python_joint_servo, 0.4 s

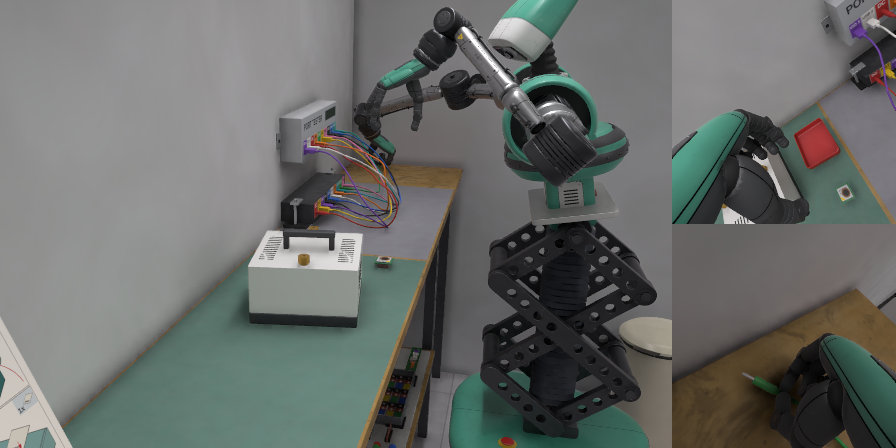R joints 103 45 -124 41 -92 89 -26, 553 -583 4, 22 -18 -96, -87 -48 -11, 0, tips 18 37 106, 19 53 107, 7 44 67, -9 41 60, -21 40 54. L joints -29 84 84 131 94 -96 36, 373 331 308, 0 0 -100, -100 0 0, 61, tips 15 -9 125, 21 -85 126, 4 -85 125, -12 -86 122, -27 -87 110. Torso joints 193. Base. Camera 185 1730 538, 21 -93 -30, -98 -22 1
right.servo_j([1.791, 0.785, -2.157, 0.717, -1.612, 1.552, -0.458])
right.gripper.move(0.000)
right.move_thumb(0.018, 0.037, 0.106)
right.move_index(0.019, 0.053, 0.107)
right.move_middle(0.007, 0.044, 0.067)
right.move_ring(-0.009, 0.041, 0.060)
right.move_little(-0.021, 0.040, 0.054)
left.servo_j([-0.510, 1.472, 1.469, 2.295, 1.637, -1.677, 0.629])
left.gripper.move(0.061)
left.move_thumb(0.015, -0.009, 0.125)
left.move_index(0.021, -0.085, 0.126)
left.move_middle(0.004, -0.085, 0.125)
left.move_ring(-0.012, -0.086, 0.122)
left.move_little(-0.027, -0.087, 0.110)
torso.move(0.193)
base.move(0.000, 0.000, 0.000)

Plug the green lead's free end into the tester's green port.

right.servo_j([1.823, 0.803, -2.159, 0.747, -1.623, 1.573, -0.455])
right.move_thumb(0.018, 0.039, 0.105)
right.move_index(0.020, 0.050, 0.106)
right.move_ring(-0.010, 0.041, 0.060)
left.move_index(0.021, -0.084, 0.126)
left.move_middle(0.004, -0.084, 0.125)
left.move_little(-0.027, -0.087, 0.109)
